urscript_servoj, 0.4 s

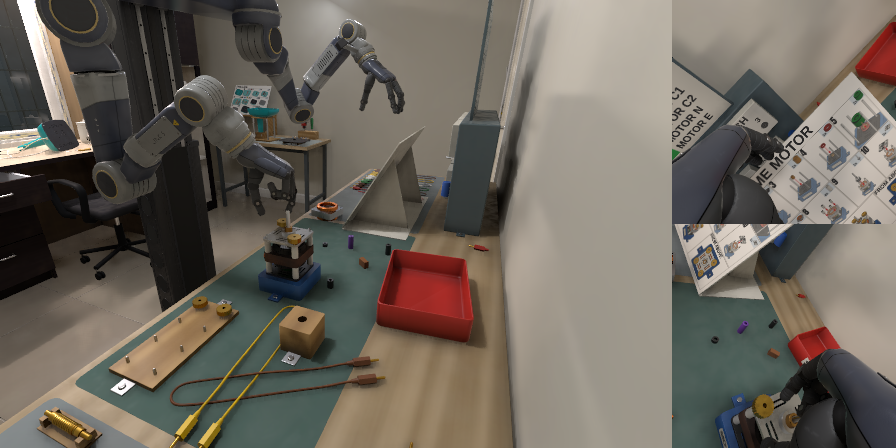R joints -63 5 50 117 19 -90 -34, 377 -47 964, 0 0 -100, 62 79 0, 25, tips 15 19 125, 15 74 125, 7 43 74, -10 40 66, -22 39 59. L joints 103 55 -51 115 72 -98 -8, 331 449 1133, 0 0 -100, -100 0 0, 96, tips 15 12 123, 21 -106 124, 4 -106 125, -13 -107 122, -28 -104 102. Torso joints 685. Base. Camera 855 -502 1202, -53 75 -39, 81 59 2
servoj([-1.0969, 0.0800, 0.8706, 2.0403, 0.3338, -1.5725, -0.6016]) # right
rq_move(190) # right
set_thumb([0.015, 0.019, 0.125]) # right
set_index([0.015, 0.074, 0.125]) # right
set_middle([0.007, 0.043, 0.074]) # right
set_ring([-0.010, 0.040, 0.066]) # right
set_little([-0.022, 0.039, 0.059]) # right
servoj([1.8015, 0.9659, -0.8974, 2.0068, 1.2530, -1.7169, -0.1386]) # left
rq_move(0) # left
set_thumb([0.015, 0.012, 0.123]) # left
set_index([0.021, -0.106, 0.124]) # left
set_middle([0.004, -0.106, 0.125]) # left
set_ring([-0.013, -0.107, 0.122]) # left
set_little([-0.028, -0.104, 0.102]) # left
set_torso([0.685])
set_base([0.000, 0.000, 0.0000])

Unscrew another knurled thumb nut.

servoj([-1.1315, 0.0395, 0.8274, 1.9604, 0.3372, -1.4412, -0.5709]) # right
rq_move(189) # right
set_thumb([0.015, 0.020, 0.125]) # right
set_index([0.015, 0.075, 0.126]) # right
set_middle([0.007, 0.044, 0.073]) # right
set_little([-0.021, 0.039, 0.059]) # right
set_base([0.000, 0.000, 0.0002])
